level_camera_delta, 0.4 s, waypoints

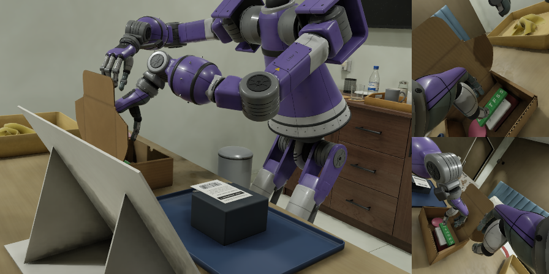R -256 182 1295, -10 95 -29, -30 -31 -90, 33, tips 15 23 124, 21 71 126, 4 71 126, -12 72 122. L -214 306 1157, 0 100 -1, 95 0 30, 33, tips 15 -20 124, 21 -68 126, 4 -69 125, -13 -68 122. Base. Camera 417, 1 25 97, 100 -4 0

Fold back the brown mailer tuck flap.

R488443436493532503500t500500500i500500500m500500500r500500500 L521502473501535500483t500492500i500512500m500508500r500510500
